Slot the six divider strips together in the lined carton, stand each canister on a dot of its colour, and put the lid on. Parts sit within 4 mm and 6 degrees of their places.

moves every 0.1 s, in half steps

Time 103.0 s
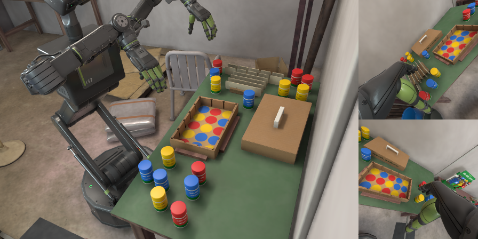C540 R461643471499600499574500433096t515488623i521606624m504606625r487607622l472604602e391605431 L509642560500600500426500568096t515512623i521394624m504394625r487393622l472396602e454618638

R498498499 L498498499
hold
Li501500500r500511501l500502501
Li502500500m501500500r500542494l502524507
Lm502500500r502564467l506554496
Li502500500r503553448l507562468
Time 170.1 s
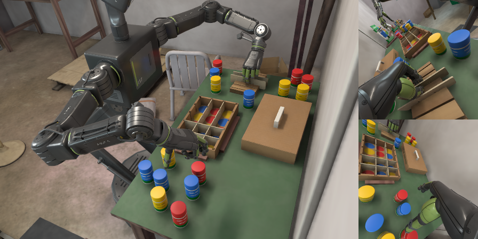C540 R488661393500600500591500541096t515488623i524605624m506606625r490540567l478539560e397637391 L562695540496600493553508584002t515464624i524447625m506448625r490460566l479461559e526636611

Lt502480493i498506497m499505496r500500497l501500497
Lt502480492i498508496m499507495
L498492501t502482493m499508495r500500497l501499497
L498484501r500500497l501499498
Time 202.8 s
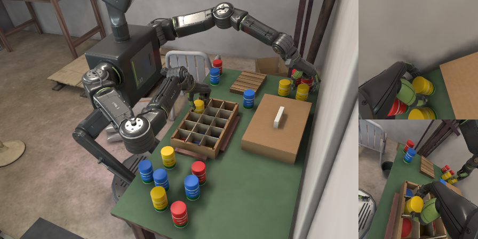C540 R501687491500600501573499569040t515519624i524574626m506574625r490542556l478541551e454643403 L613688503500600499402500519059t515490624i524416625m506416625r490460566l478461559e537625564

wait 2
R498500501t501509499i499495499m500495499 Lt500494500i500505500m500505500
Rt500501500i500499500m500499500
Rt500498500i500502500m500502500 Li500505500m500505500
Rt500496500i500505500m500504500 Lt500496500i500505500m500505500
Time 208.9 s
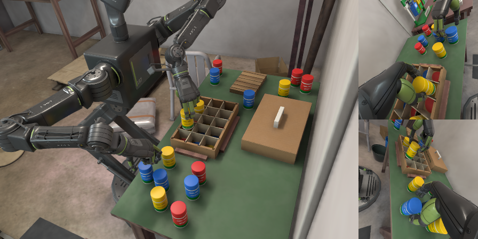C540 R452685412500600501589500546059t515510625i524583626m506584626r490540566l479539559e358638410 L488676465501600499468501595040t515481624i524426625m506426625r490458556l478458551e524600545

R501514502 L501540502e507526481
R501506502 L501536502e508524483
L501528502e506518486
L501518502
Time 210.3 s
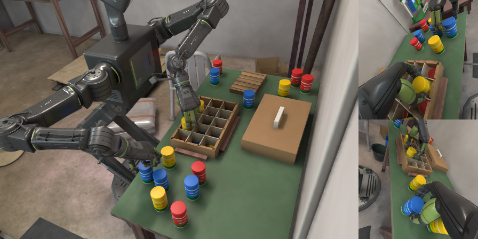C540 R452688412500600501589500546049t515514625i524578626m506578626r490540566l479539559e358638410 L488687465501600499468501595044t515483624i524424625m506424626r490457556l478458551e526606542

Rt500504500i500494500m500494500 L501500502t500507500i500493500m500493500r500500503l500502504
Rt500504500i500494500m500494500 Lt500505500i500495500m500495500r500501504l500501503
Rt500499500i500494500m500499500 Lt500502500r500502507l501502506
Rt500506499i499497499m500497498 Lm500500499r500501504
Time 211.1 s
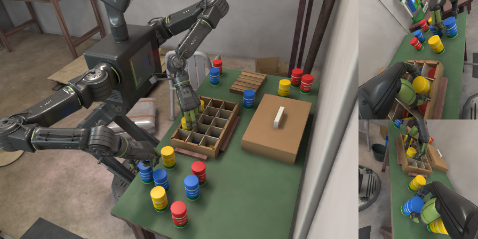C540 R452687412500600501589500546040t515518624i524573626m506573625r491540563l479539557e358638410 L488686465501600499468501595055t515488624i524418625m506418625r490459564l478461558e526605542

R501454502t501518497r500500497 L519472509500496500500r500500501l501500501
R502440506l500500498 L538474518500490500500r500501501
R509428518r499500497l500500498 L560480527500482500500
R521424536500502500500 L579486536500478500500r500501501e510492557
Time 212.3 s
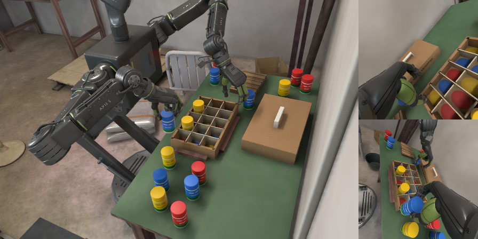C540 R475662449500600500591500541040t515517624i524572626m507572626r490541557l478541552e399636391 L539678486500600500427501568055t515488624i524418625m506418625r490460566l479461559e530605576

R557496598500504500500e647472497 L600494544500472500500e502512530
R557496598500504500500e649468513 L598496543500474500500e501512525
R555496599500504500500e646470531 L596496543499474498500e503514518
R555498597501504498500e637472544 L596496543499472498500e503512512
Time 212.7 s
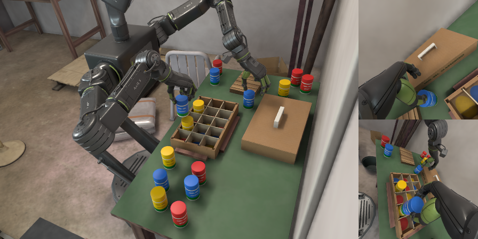C540 R488662470499600500592501538040t515517624i524572626m507572626r490542556l478542551e432629393 L561678495500600500415500552055t515488624i524418625m506418625r490460566l479461559e530608582

R555500597501506498500 L596496543500472500500e504512505
R552500595 L598496543500472500500e506512498
R548500588500504500500 L598496543501472498500
R543500579 L597494541501472498500
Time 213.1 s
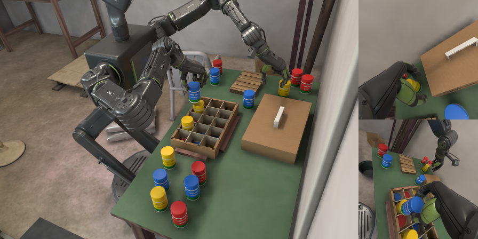C540 R500662490499600500594501535040t515517624i524572626m507572626r490542556l478542551e458624407 L583677504500600500405500532055t515488624i524418625m506418625r490460566l479461559e532610582

R537502564 L595496540499472498500e515534485
R529502550501502498500 L595496540499472498500
R518506534 L593498542499474498500
R510508520 L592496538499474498500
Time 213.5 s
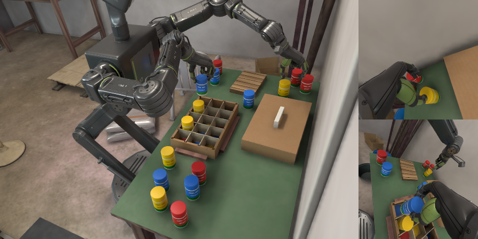C540 R507664502500600500594500534040t515517624i524572626m507572626r490542556l478542551e469623418 L605677513499600499401499512055t515488624i524418625m506418625r490460566l479461559e535617577

R502508508 L585496534501476498500
R498506501500500500500 L570498528501480498500
R496502499 L552502521499484498500
R496500499 L535504515499488498500
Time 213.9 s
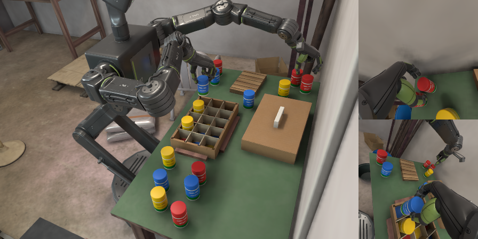C540 R508666503500600500594500534040t515517624i524572626m507572626r490542556l478542551e470624419 L621678520499600499400499496055t515488624i524418625m506418625r490460566l479461559e537623568

L517506508
L503506503
L498502501
L498500499
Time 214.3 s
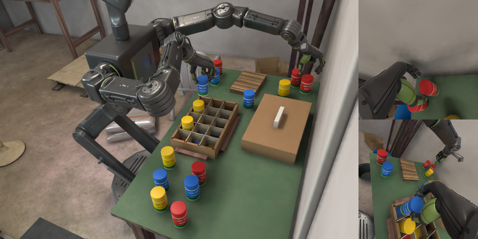C540 R507666504500600500594500534040t515517624i524572626m507572626r490542556l478542551e471624419 L624680521500600499400500494055t515488624i524418625m506418625r490460566l479461559e537626565

hold
hold
hold
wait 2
L493496498
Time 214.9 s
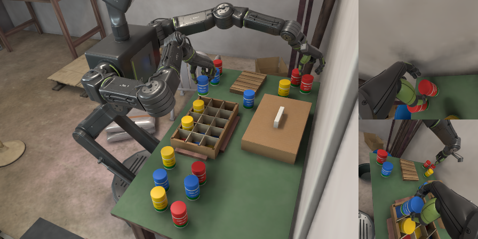C540 R508666503500600500594500534040t515517624i524572626m507572626r490542556l478542551e470624419 L624680521500600499400500494055t515488624i524418625m506418625r490460566l479461559e537626565

R495498497
hold
L496496499
hold
Lt500501500i500499500m500499500
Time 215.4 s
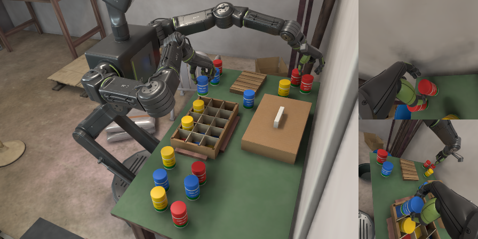C540 R507666503500600500594500534040t515517624i524572626m507572626r490542556l478542551e470624419 L624680521500600499400500494055t515488624i524418625m506418625r490460566l479461559e537625566

R496498499499500498500 L496504499t500502500m500498500
R496502499497500497500 L496514499500498500500
R496516499497500497500 L496524499
R496530499 L498528499
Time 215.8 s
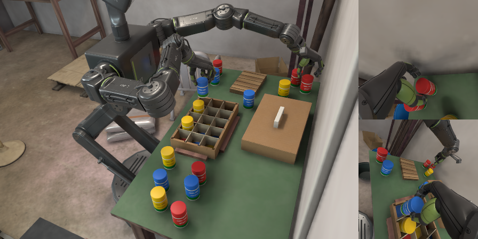C540 R507669503501600499594499534040t515517624i524572626m507572626r490542556l478542551e471624419 L623684520500600499400500493058t515490624i524417625m506416625r490460566l479461559e537627566

R498542499 L498524499
R498548499t502518497m499490497r500501500 L496516499
R498550499e504526501 L496506499e500500494
R498548501 L498500501
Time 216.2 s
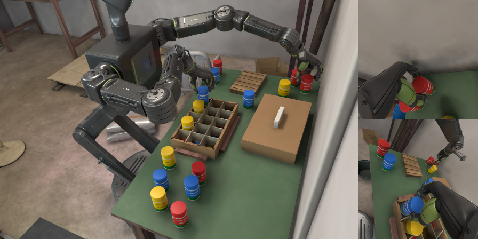C540 R507680503501600499594499534040t516517624i524572626m506572626r490543556l478542551e472631419 L623688520500600499400500493058t515490624i524417625m506416625r490460566l479461559e538629565

R498540499 L498496499
R496532499
R498520499
R498512501
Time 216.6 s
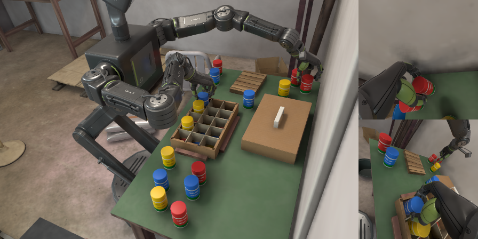C540 R507686503501600499594499534040t516517624i524572626m506572626r490543556l478542551e472636419 L623688520500600499400500493058t515490624i524417625m506416625r490460566l479461559e538628565

R498504499t500519497m500491497
R498500499
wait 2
Rt500518496i499491498 Lt500498500i500501500m500501500
Rt500509499i500496499m500496499 Lt500495500i500505500m500505500
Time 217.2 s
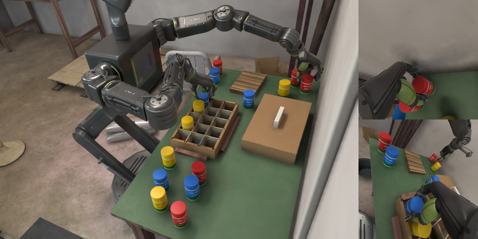C540 R507687503501600499594499534040t515517625i524572626m506572626r490543556l478542551e472636419 L623688520500600499400500493058t515490624i524417625m506416625r490460566l479461559e538628565

Rt500499500i500501500m500501500
Rt500498500i500503500m500502500 Lt500495500i500505500m500505500
Rt500496500i500504500m500504500 Lt500496500i500505500m500505500
Rt500493500i500509500m500510500r500499502l500499502 Lt500496500i500505500
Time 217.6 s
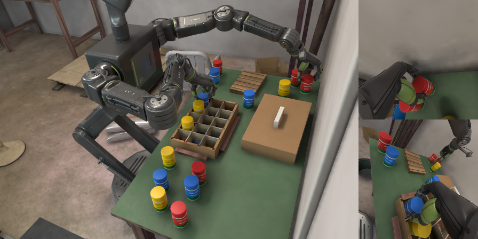C540 R507687503501600499594499534045t515514625i524575626m506574626r490543556l478542551e472636419 L623688520500600499400500493046t515484624i524423625m506422625r490460566l479461559e538628565

Rt500494500r500497504l500499503 Lt500496500i500505500m500504500
Rt500498500i500505500m500505500r500498506l501498506 Lt500496500i499500500m500505500
Rt500501500r500499504l500499504 Lt501500500i499501500m500499500
Rt500502500r500500502l500500503 Lt501493499i499504499m500502499r500500499
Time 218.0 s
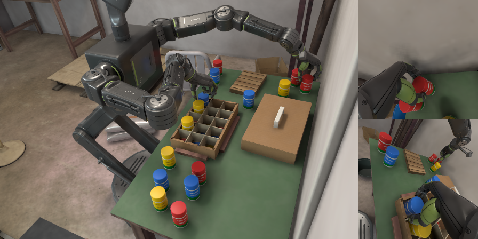C540 R507687503501600499594499534058t515510625i524582626m506583626r490540561l478540555e472636419 L624688520500600499400500493043t515483625i524425626m506425625r490460566l479461559e538628565

Rr500500502l500500502 Lt501487498i500508499m500505499r500500497l500500497
Lt501482496i499510498m500508498
Rr500500502 Lr500500497
R498492499r500500502l501500501 L498490499t501482496i499510498m500508498r500500497l501499498
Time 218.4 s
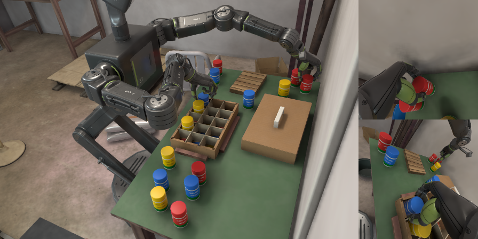C540 R507687503501600499594499534056t515511625i524582626m506582626r490540564l478540558e472636419 L623688520500600499400500493040t515481624i524426625m506426625r490460563l479461556e538628565

R498482499r500500502 L498478499t501483497l501499498
R497466497r500500502l500500501 L496460499r500500497l501499498
R495452495l500499501 L493446498r500500497l500500498
R485456475 L486430494502504499500
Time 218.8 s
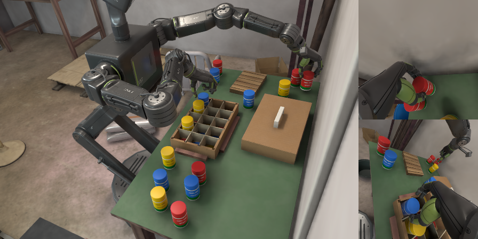C540 R507681503501600499594499534056t515511625i524582626m506582626r490540566l478540559e471632418 L623682520500600499400500493040t514481624i524426625m507426625r490460560l479460554e537625566

R474472445500502500500e453484453 L474418489502506499500m499508498r500499497l500500498
R465484421e429494433 L457418479500510500500
R462488409e411502428 L437428470500516500500
R458492406e398508427 L421448462500520500500r500499499l500499499e483456536
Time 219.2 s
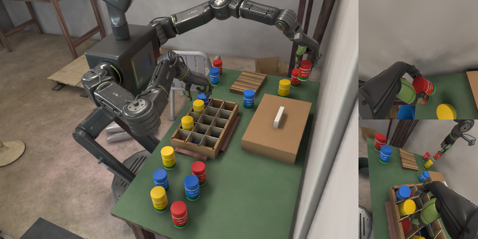C540 R501676487501600499594499533056t515511625i524582626m506582626r490540566l479539559e457631405 L615666516500600500400500501040t514481624i524426625m506426625r490459557l479460552e535616571

R458494406500502500500e388510434 L411468459498522501500e485462535
R461498407e380512445 L406486456499524502500e488476530
R461498407501502502500 L406496454501526502500r499499499l500499499e490484522
R461498407 L406498454501526502500e490484515
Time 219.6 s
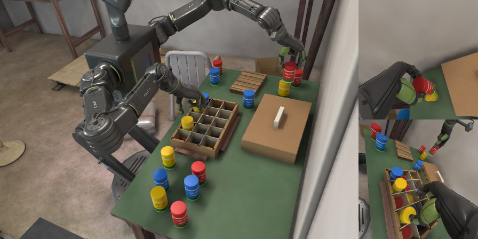C540 R492676467501600499595499532056t515511625i524582626m506582626r490540566l479539559e430633392 L595662507500600500402500519040t514481624i524426625m506426625r490458556l478458551e531609578

R460498405 L405496452501526502500
R458498406 L403496453498526501500
R459498408500502500500 L404498455498524501500
R461500407 L406498456501524502500e494484493
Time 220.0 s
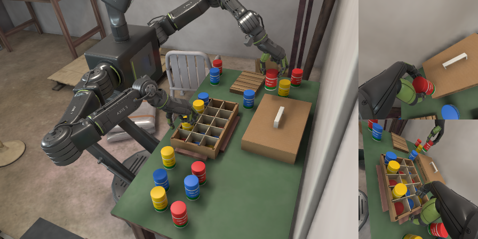C540 R483676446501600500595499531056t515511625i524582626m506582626r490540566l479539559e401637390 L574662496500600500407501538040t514481624i524426625m506426625r490458556l478458551e530606580

R461500407499502502500 L406496454501526502500e494482485
R461500407 L406496454501526502500e495484483
R460500410 L408498456500524500500e496486478
R460502410500500500500 L406496456498526501500e497486474
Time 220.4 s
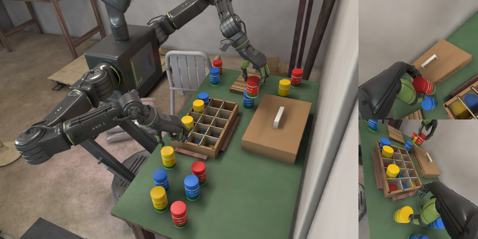C540 R475676425500600500595500530056t515511625i524582626m506582626r490540566l479539559e381639396 L553662486500600500416500555040t514481624i524426625m506426625r490458556l478458551e529602576

R460502410 L404496457499526502500e496486470
R464502417498502501500 L407496458500524500500e494486464
R468502426 L406498456500524500500e494488458
R476504445 L408498456501526502500e494486456
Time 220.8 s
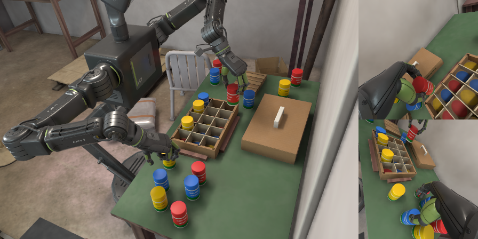C540 R467677406501600500596499529056t515511625i524582626m506582626r490540566l479539559e370639401 L532662476501600500428500570040t514481624i524426625m506426625r490458556l478458551e527599569

R483508461501500502500 L406498456499526502500e491486453
R490510478 L407496458498524501500
R496508493 L407496458500524500500
R500506500 L408496456500526500500
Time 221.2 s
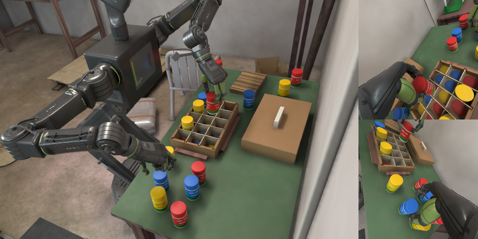C540 R464679400500600501596500529056t515511625i524582626m506582626r490540566l479539559e369639402 L511662466500600500443500582040t514481624i524426625m506426625r490458556l478458551e525597557

L406498456498526501500e480490439
L411498459498524501500e477490440
L419498463500522500500e477494442
L430500468501518502500e479500450
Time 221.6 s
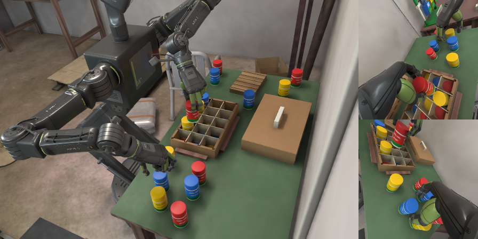C540 R465680400500600501596500529056t515511625i524582626m506582626r490540566l479539559e369639402 L494662458500600500457500590040t514481624i524426625m506426625r490458556l478458551e520595544

L445504474499514502500e483502457
L460508482498512501500
L476510490
L489510497500504500500
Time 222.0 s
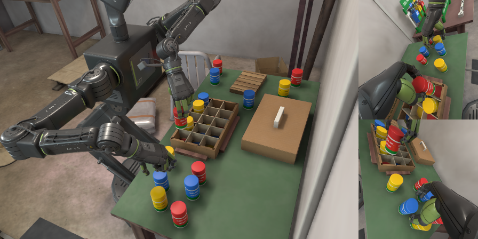C540 R465680400500600501596500529056t515511625i524582626m506582626r490540566l479539559e369639402 L482664452500600500467500594040t514481624i524426625m506426625r490458556l478458551e518595537

L496506501
L501504502
hold
hold
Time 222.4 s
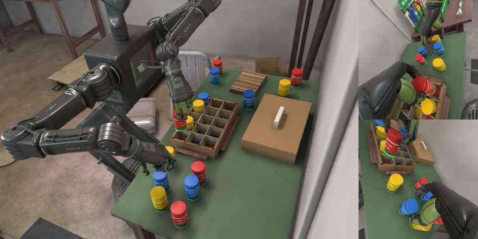C540 R465680400500600501596500529056t515511625i524582626m506582626r490540566l479539559e369639402 L482666452500600500468500595040t514481624i524426625m506426625r490458556l478458551e518596536

hold
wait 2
R502498506 L502498506
hold
hold
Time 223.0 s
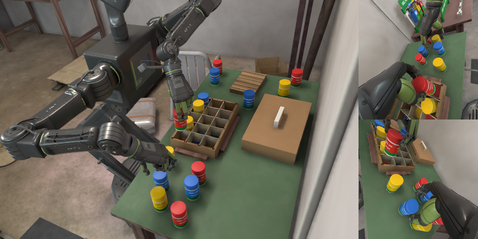C540 R465680401500600501596500529056t515511625i524582626m506582626r490540566l479539559e369639402 L482666452500600500468500595040t514481624i524426625m506426625r490458556l478458551e518596537

hold
R501508504t500499500i500502500m501502500 L499500504
R504520505499500498500 L499506504499498498500
R503526503 L499520504
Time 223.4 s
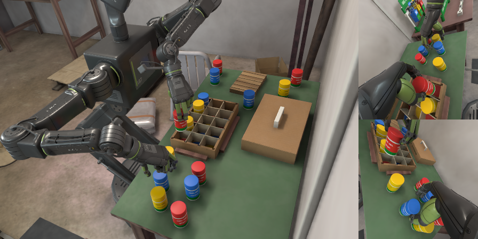C540 R465683401500600501596499529058t515511625i524584626m507584626r490540566l479539559e369639402 L482667453501600500467500594040t514481624i524426625m506426625r490458556l478458551e518596536

R501528502 L499536504
R501522502498500501500 L501546502
R501514502 L501550502e503522480
R501506502 L501548504e501522481
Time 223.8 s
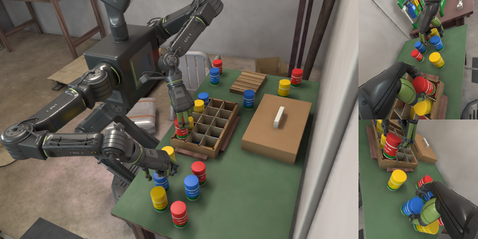C540 R465688401500600500596500529058t515511625i524584626m507584626r490540566l479539559e369639402 L482678453501600500467500594040t514481624i524426625m506426625r490458556l478458551e519601533

L499544504e503524482
L499536502e508528485
L499528502e511530488
L501516502e510528493
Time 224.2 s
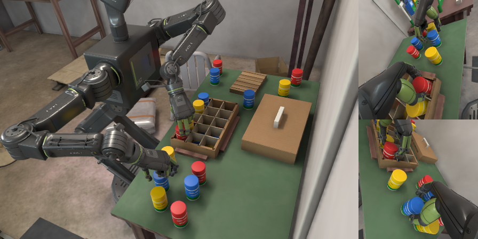C540 R465688401500600500596500529058t515511625i524584626m507584626r490540566l479539559e369639402 L482686453500600500467500594040t514481624i524426625m506426625r490458556l478458551e521607530

L501508502e510522497
L501502502
hold
hold
Rt500504500i499495500m500494500 Lt501491499i499505499m500504499
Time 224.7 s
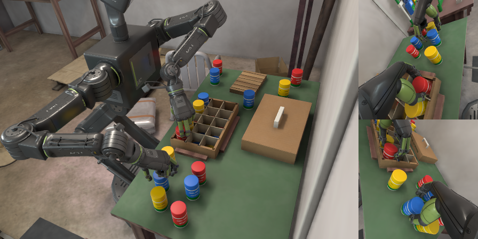C540 R465688401500600500596500529058t515511625i524584626m507584626r490540566l479539559e369639402 L482687453501600500467500594040t514481624i524426625m506426625r490458556l478458551e522610530

Lt501500500i500501500m500501500
Rt500504500m500494500 Lt500502500i500498500m500498500
Rt500504500i500495500m500494500 Lt500504500i500496500m500496500
Rt500504500i500495500m500494500 Lt500506500i500492500m500492500r500501502l500501501
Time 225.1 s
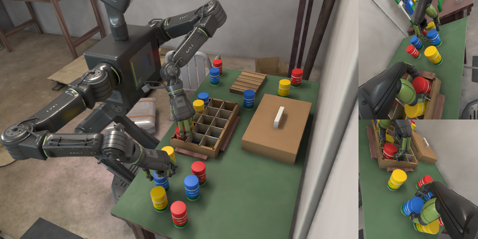C540 R465688401500600500596500529048t515515625i523579626m507577626r490540566l479539559e369639402 L482687453501600500467500594045t514484624i524424625m506424625r490458556l478458551e522610530

Rt500504500i500495500m500494500 Lr500502506l501503503
Rt500499500i500494500m500494500 Lt501503500i500496500m500496500r500501505l501502506
Ri500494500m500499499 Ll500501504
Ri500494500 Lr500500502l500500502
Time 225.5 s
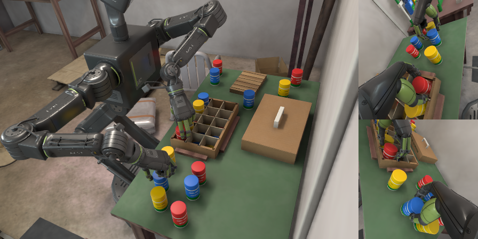C540 R465688401500600500596500529043t515514625i523571626m507572626r490540566l479539559e369639402 L482687453501600500467500594055t515488624i524418625m506418625r490459561l478460556e522610530

Rt500505499i500499499m500496498 Lr500500502l500500502
Rt500513498i500497499m499493498r500500498l500500499
Rt501519497i499494498m499490498r500500497l501500497 Lr500500502
R499492502t501520497i499492499m499490498 L501492502r500500502l500500502
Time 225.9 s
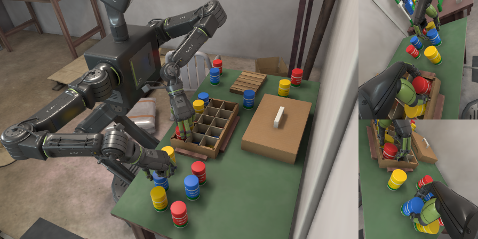C540 R465688401500600500596500529040t515516624i524571625m506571625r490540564l479539558e369639402 L482687453500600500467500594056t515488624i524418625m506418625r490460563l478460557e522610530

R499480502i499491498r500500497l501501497 L501482502r500500502
R502464506m500490497r500500497l501501497 L502468506r500500502l501500501
R504448507 L505454509l501500501
R509434518500498500500r500500497l500500498 L520456526
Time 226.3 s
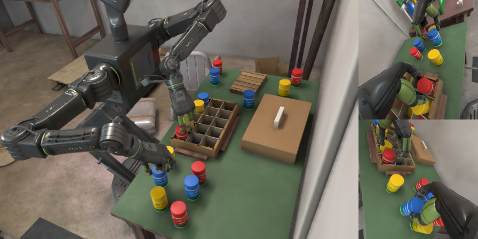C540 R466680402500600500596500529040t516516625i524571625m506571626r490540561l479540554e369639402 L483679454501600500467500594056t515488624i524418625m506418625r490460566l479460559e522607533

R517424530500496500500l500500498 L542470551500502500500l500501501
R528426548500494500500r500501497l500500498 L556484573e532492589
R542434567500492500500 L564492586e530494604
R550448581500490500500 L563494590e526500611
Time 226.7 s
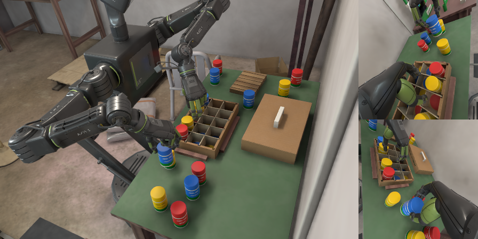C540 R473665413501600500594500534040t516516625i524571625m506571626r491541558l479540552e378638397 L496676470501600499468501595056t515488624i524418625m506418625r490460566l478461560e528604552

R554466587500488500500r499501498l500501499 L561494591501502502500e518508615
R555480590500488500500 L557496592e509512620
R556490592500488500500 L554498595
R556494592500490500500e591480484 L551498598502502499500
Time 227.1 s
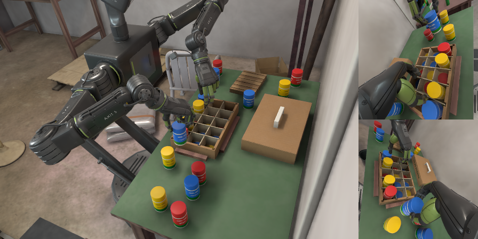C540 R485662433500600500591500542040t516516625i524571625m506571626r490541556l479541551e396636391 L509676490500600499469501595056t515488624i524418625m506418625r490460566l478461560e531607579

R556496594500490500500r500502499l500501499e595476490 L548496601
R553498589500488500500e597482497 L543496600
R548500582502490499500e593488505 L539498601
R541502569501492498500e580488510 L538498604500502500500
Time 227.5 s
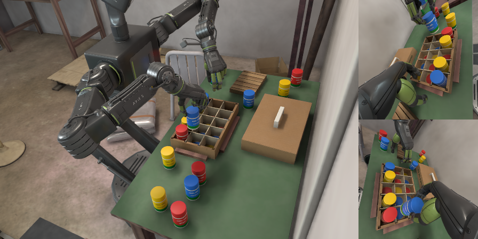C540 R497662451500600500587500549040t516516625i524571625m506571626r490543556l478542551e418631391 L519676512501600500470501595056t515488624i524418625m506418625r490460566l478461560e524615607

R531502558499492498500e565492510 L534498605
R523504543e548494509 L530498604
R516508527500496500500e533500507 L526500605502502499500
R508510512e518502505 L522500606
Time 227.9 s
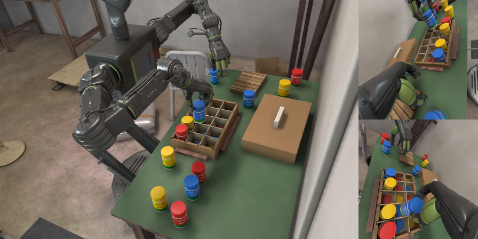C540 R502664460500600499585501553040t516516625i524571625m506571626r490543556l478542551e430630393 L526676535501600499471501596056t515488624i524418625m506418625r490460566l478461560e507630630

R501508504e502502499 L518500605502502499500
R496504501 L514500606
L512502609502502499500
R498500499 L510502601
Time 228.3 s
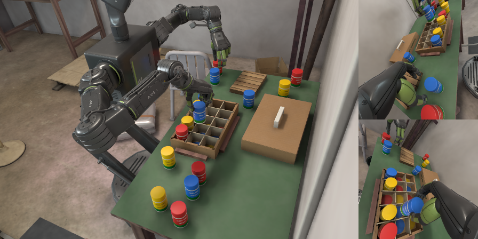C540 R502666460500600500585500553040t516516625i524571625m506571626r490543556l478542551e430630393 L529677559501600499472501596056t515488624i524418625m506418625r490460566l478461560e487649642

L506504588
L503504570e454540505
L503506553
Rt500519496m500489496 L501508533
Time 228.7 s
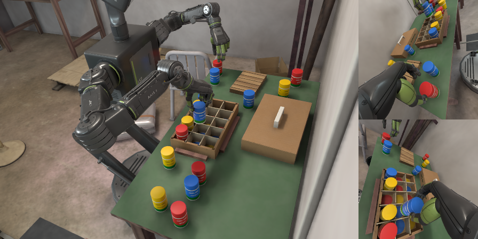C540 R502666460500600500585500553040t516516625i524571625m506571626r490543556l478542551e430630393 L530678573501600500472501596056t515488624i524418625m506418625r490460566l478461560e475658643

R499498498 L499510513
L501506502
L501504498
L499500498500502500500
